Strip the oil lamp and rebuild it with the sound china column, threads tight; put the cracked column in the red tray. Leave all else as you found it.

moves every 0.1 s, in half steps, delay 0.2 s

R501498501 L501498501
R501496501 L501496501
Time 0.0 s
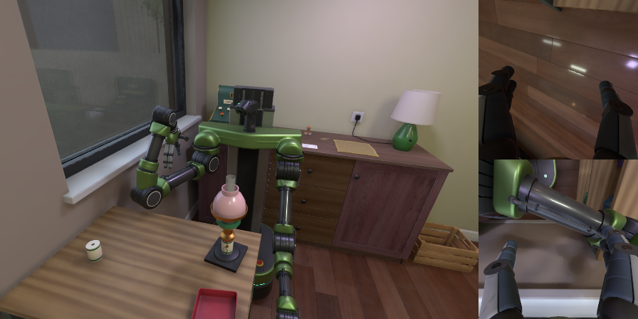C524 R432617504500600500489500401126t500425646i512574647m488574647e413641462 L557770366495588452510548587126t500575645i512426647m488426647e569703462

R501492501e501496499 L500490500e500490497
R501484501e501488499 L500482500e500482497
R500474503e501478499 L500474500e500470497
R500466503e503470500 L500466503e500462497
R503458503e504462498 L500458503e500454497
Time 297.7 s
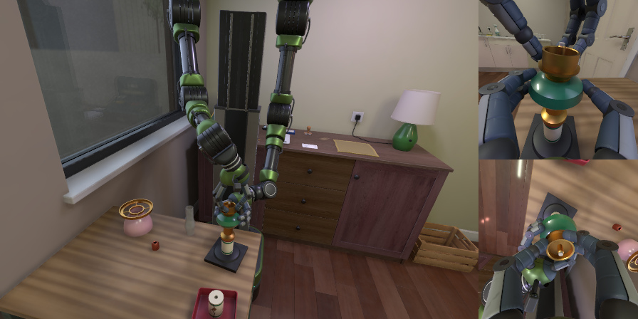C524 R503611403494600498402493482027t500477643i512515644m488529646e461542483 L502623406465499406406503535068t500542645i512460646m488456646e551557506

Rt500529486i500487494m500468489
Rt500527487i500488494m500470489 L500502497
R497498503500500500500t500526488i500490495m500471490
hold
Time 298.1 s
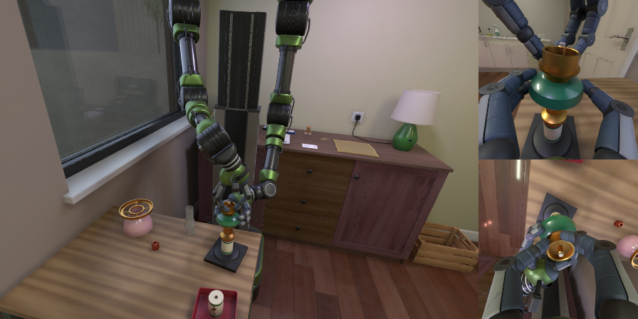C524 R503611403494600498401493486024t500479642i512511643m488529647e461542483 L502623406465499406406503535068t500543645i512460646m488456646e551557506

hold
Ri500497499m500469489
hold
R497498503500500500500
hold
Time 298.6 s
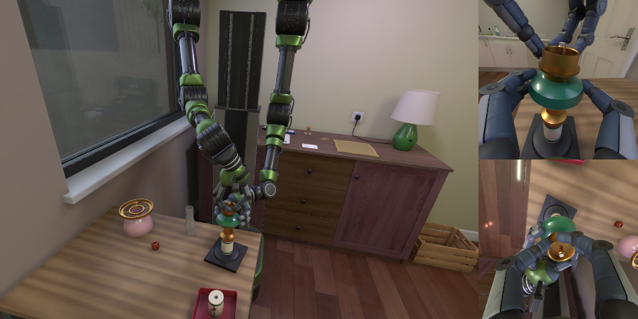C524 R503611402494600498401494486019t500481642i512506640m488529647e461542483 L502623406465499406406502535068t500542645i512460646m488456646e551557506

hold
Ri500500501m500468488
Rt500522489i500497498
R497498503500500500500
hold
Rt500525489i500495499m500465487
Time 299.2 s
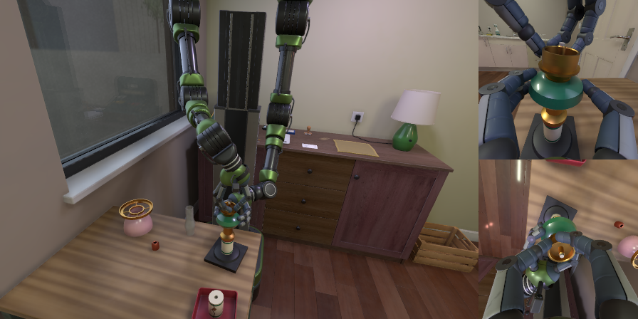C524 R503610402494600497401494487017t500483642i512504640m488530647e461541482 L502623406465499406406502535068t500542645i512460646m488456646e551557506

hold
Rt500523490i500497500m500466488
R495502514501496501500t500511496i500501500m500483496
R490504526504494501500t500499499i500503500m500499500
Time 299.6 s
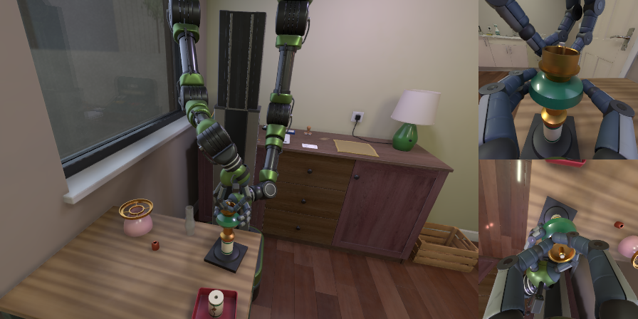C524 R503610402494600497401494487013t500484642i512499638m488530647e461541482 L502623406465499406406502535068t500542645i512460646m488456646e551557506

R489506530506484503500t500498499i500504500m500501499
R489508527506472503500t500498499i500505500m500502499
R491510524504450501500t500499499i500507501m500503499
R491510522504430501500t500492501i500522506m500508500
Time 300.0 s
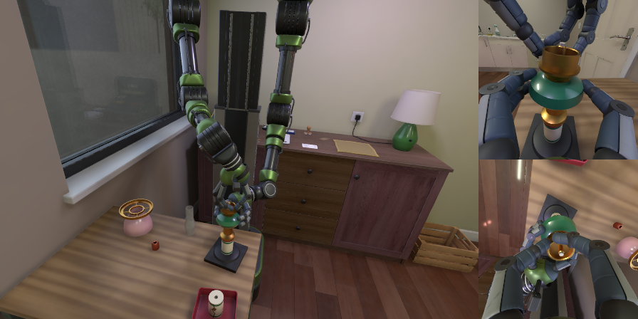C524 R503610403494600497402493479020t500478642i512500637m488532647e461541482 L502623406465499406406503535068t500543645i512460646m488456646e551557506

R491512522504424501500t500486502i500536509
R490512520504430501500t500484503i500542510m500503500
R487512520503450503500t500491502i500544509m500499500
R492504509t500498501i500534502
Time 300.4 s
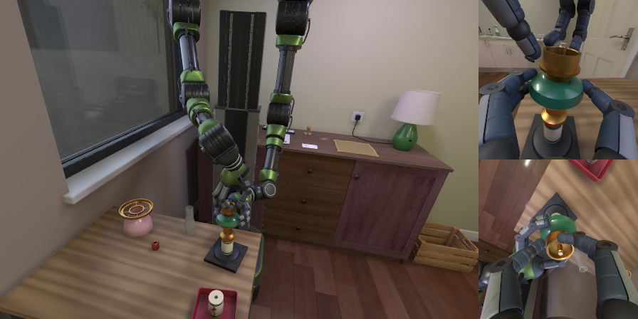C524 R503611405494600496420493441048t500466644i512525643m488538647e463537477 L502623406465499406406502535067t500542645i512460646m488456646e551557506

Ri500503501m500498500
Ri500489501
Ri500484500
Ri500495500m500499500
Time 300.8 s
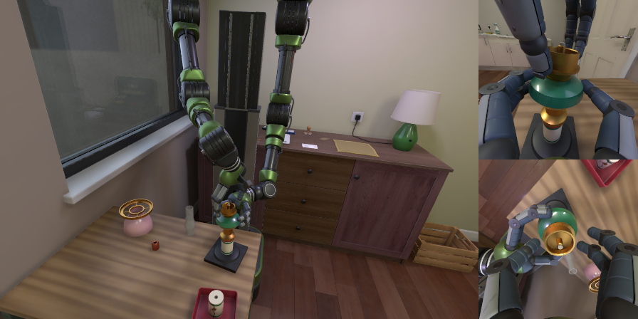C524 R502612406495600495427493432060t500463645i512546647m488536647e464537476 L502624406466499406406501534067t500542645i512460646m488456646e550557505

R500498500t500509500i500497500m500491500
R500496497500502500500t500512500i500490500m500488500
R501496496500512500500t500512500i500488500m500488500
R501496499500526500500t500505500i500488500m500494500
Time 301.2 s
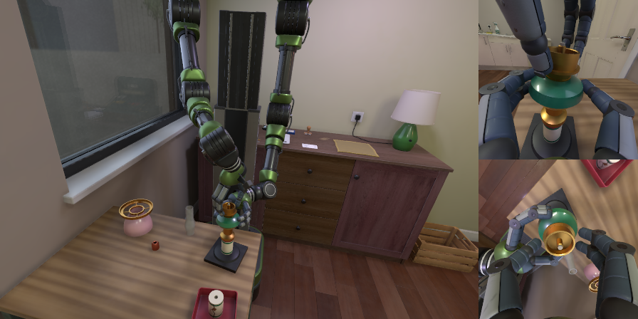C524 R502612405494600496427493432047t500470645i512537647m488530647e464536476 L502624406466500406406501534067t500542645i512460646m488456646e551557505

R500498500499548499500t500501500i500501500m500497499
R500498500499570499500t500517494i500491497m500485495
R499500501499580499500t500531486i500481493m500474490
R499498501500578500500t500539479i500473489m500466486
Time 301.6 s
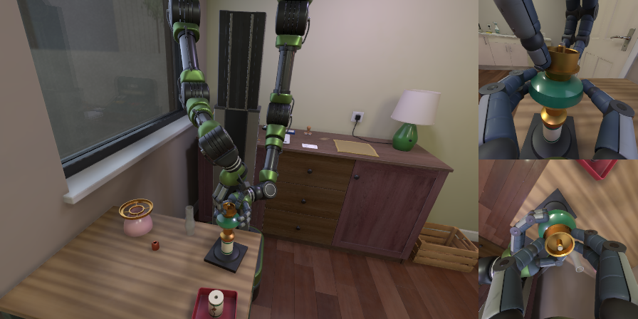C524 R502611405494600497411493454039t500473646i512528646m488528647e462539479 L502624406466500406406501534067t500542645i512460646m488456646e551557505

R499498501500574500500t500536481i500477492m500465486
R499498501500498500500t500536481i500477492m500462484 L499498501500500500500
Rt500534483i500481494m500461484
R497500506
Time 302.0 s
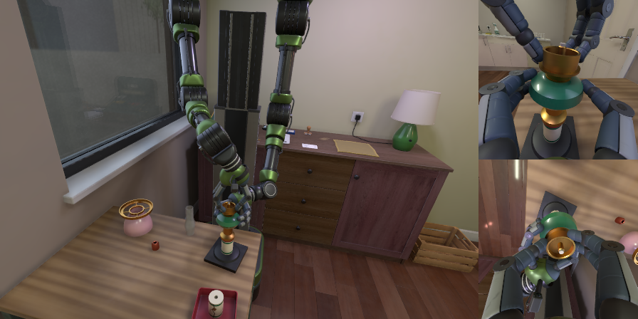C524 R503611404493600499401493489031t500477643i512521644m488530647e461542483 L502623406465499406406502535067t500542645i512460646m488456646e551557505

Ri500485495m500461483
Li500530494m500537490
hold
R495500512500504500500
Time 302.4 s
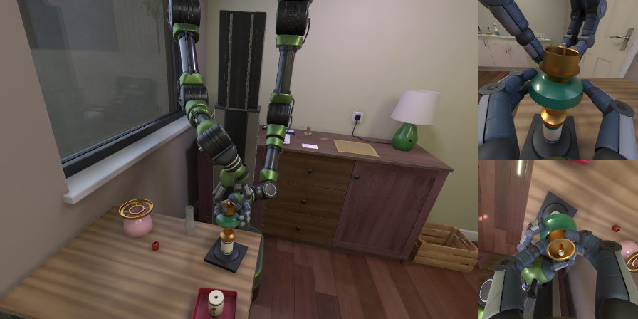C524 R503611404493600498403493477029t500478643i512519644m488530647e461541482 L502623406465499406406502535067t500542645i512460646m488456646e551557506

R492500515501514501500
R491500516501520501500
R491502516503522500500
R492502517503518500500
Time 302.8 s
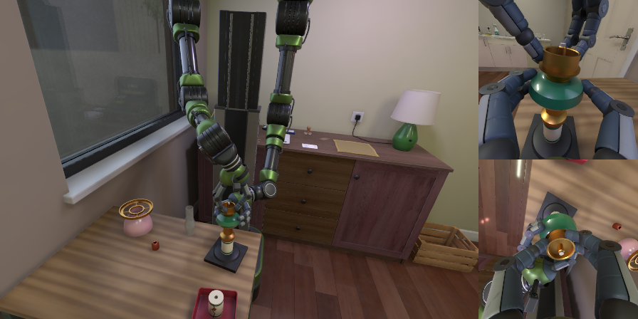C524 R503611404493600498402493484029t500477643i512518644m488530647e461542484 L502623406465499406406502535067t500542645i512460646m488456646e551557506

Ri500488495m500460482
Rt500534483i500484493m500464486
hold
Rt500532484i500486494m500465487
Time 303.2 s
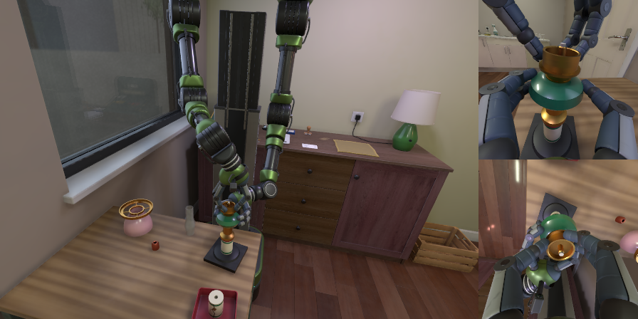C524 R502611404494600498401494492027t500478643i512516643m488530647e460543485 L502623406464499407407502536067t500542645i512460646m488456646e551557506

R497498503500500500500
hold
Rt500530485i500489495m500465487
Ri500499499m500463485
hold
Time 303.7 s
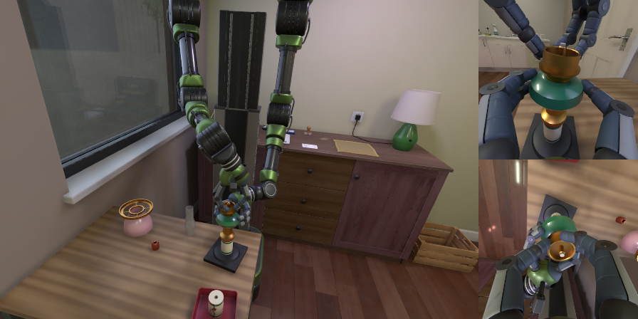C524 R503611403494600498400494493020t500482642i512508641m488531648e460543484 L501623406464499407407502536067t500542645i512460646m488456646e551557506

Rt500522489i500501501m500469489
R494502519503496500500t500509496i500499500m500488497
R491504524504494501500t500499500i500499500m500501500
R490506526504480501500t500498500i500501500m500502500
R491506524506464500500t500498500i500503500m500503500
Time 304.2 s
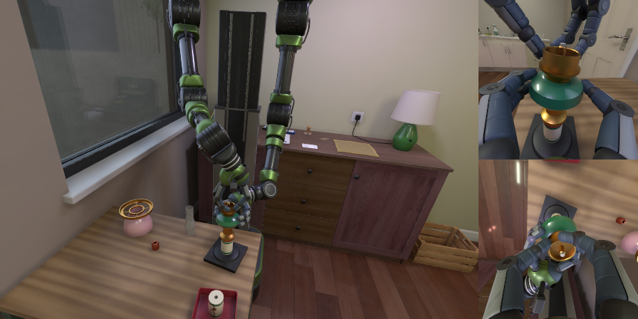C524 R503610403494600498400494492021t500481643i512508640m488531648e460543484 L501623406464499407407502536067t500542645i512460646m488456646e551557506

R491508522506438497500t500498500i500505501m500504500
R492508520508420494500t500489501i500523504m500509499
R491508519508416494500t500487501i500529505m500505499
R491508519508428494500t500486502i500532505m500501499
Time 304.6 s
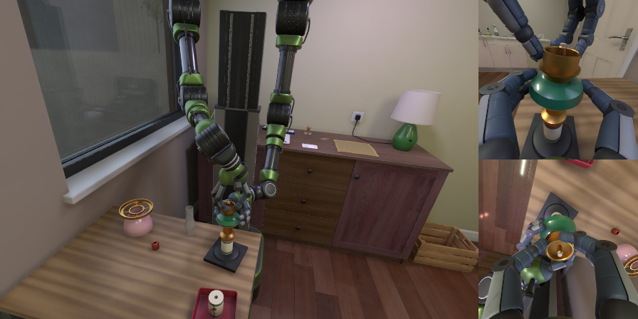C524 R503611404497600497408496461034t500473644i512513641m488536648e461540480 L502623406465499406407502535067t500542645i512460646m488456646e551557506

R495502512504452496500t500493502i500525503m500497500
Rt500499501i500506501
Ri500495500m500498500 L500498503
Ri500491500
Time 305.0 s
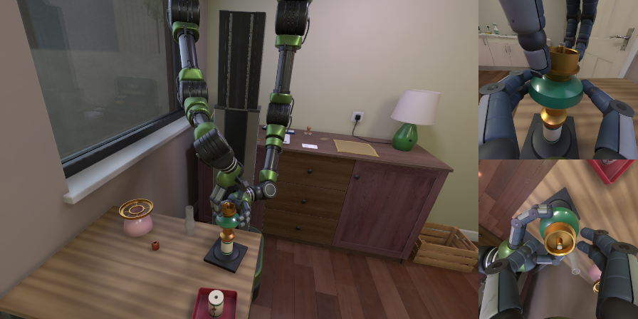C524 R501612406500600500426500433062t500461646i512544646m488537647e462536475 L501624406465499406406501535067t500542645i512460646m488455646e551557505

hold
Rt500503500m500496500
R500498500t500512500i500491500m500488500
R501498499499504499500t500512500i500488500m500488500
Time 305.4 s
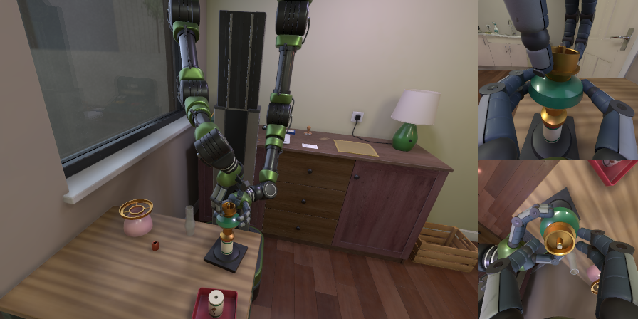C524 R501612406500600500427500432055t500463646i512537646m488535647e463535474 L501624406465499406406501535067t500542645i512460646m488455646e551557505

R501496499499516499500t500511500i500488500m500494500
R500498500499532499500t500501500i500495500m500500499
R500498500500556500500t500506498i500497499m500493498
R499498501500576500500t500521492i500485495m500481494
